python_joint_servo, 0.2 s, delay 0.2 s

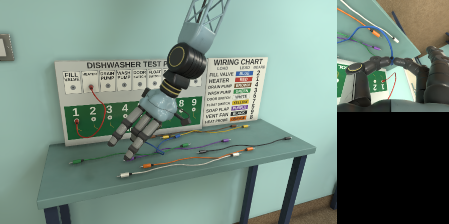R joints 5 55 26 119 12 -14 -117, 659 261 121, 32 35 -88, -41 89 21, 5, tips 0 -17 159, 30 95 176, 0 11 161, -30 96 176. Torso joints 706. Camera 117 626 450, 70 -62 -34, -66 -75 3
arm.servo_j([0.086, 0.954, 0.459, 2.085, 0.206, -0.244, -2.050])
arm.gripper.move(0.005)
arm.move_thumb(0.000, -0.017, 0.159)
arm.move_index(0.030, 0.095, 0.176)
arm.move_middle(0.000, 0.011, 0.161)
arm.move_ring(-0.030, 0.096, 0.176)
torso.move(0.706)

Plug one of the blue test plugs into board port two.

arm.servo_j([0.128, 0.908, 0.398, 2.081, 0.381, -0.283, -1.890])
arm.gripper.move(0.000)
arm.move_thumb(0.000, 0.000, 0.147)
arm.move_middle(0.000, -0.017, 0.141)
arm.move_ring(-0.030, 0.095, 0.176)
